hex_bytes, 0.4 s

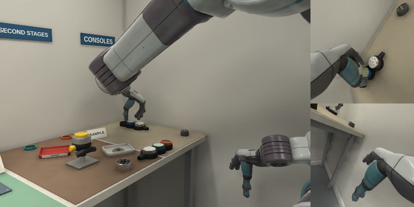R 332 435 902, -8 95 30, -3 -30 95, 119, tips 21 -14 152, 30 130 154, 6 130 155. L -116 274 1266, -22 94 26, -78 -1 -62, 51, tips 21 -22 153, 30 -94 155, 6 -93 155. Base. Camera 1184, 0 16 99, 100 -1 0

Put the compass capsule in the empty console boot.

800800800800800800000800800800800800800800800800A606BF5CC78481F64493F800800800800800800800800800800800800
